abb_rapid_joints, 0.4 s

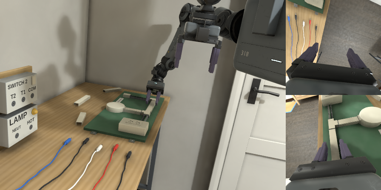R joints 13 102 -92 95 25 48 -132, 213 -521 37, 41 66 -62, 85 -53 0, 40. L joints 128 11 -97 120 -69 31 -91, 319 -21 334, 1 -3 -100, -91 42 -2, 94. Torso joints 576. Base. Camera 731 614 451, -36 -89 -29, -93 34 12
T_ROB_R: MoveAbsJ [13.2,101.6,-92.5,94.5,25.2,48.3,-131.7], vmax, fine, tool0;
T_ROB_R: g_MoveTo 40.0;
T_ROB_L: MoveAbsJ [127.8,10.8,-96.7,119.7,-69.2,31.1,-91.5], vmax, fine, tool0;
T_ROB_L: g_MoveTo 94.0;
Set_torso [576.1];
Set_base [0.0,0.0,0.0];

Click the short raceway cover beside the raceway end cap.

T_ROB_R: MoveAbsJ [15.5,110.0,-91.7,101.5,22.2,49.8,-131.5], vmax, fine, tool0;
T_ROB_L: MoveAbsJ [127.8,10.8,-96.7,119.8,-69.2,31.0,-91.5], vmax, fine, tool0;
Set_base [-0.1,0.0,0.0];
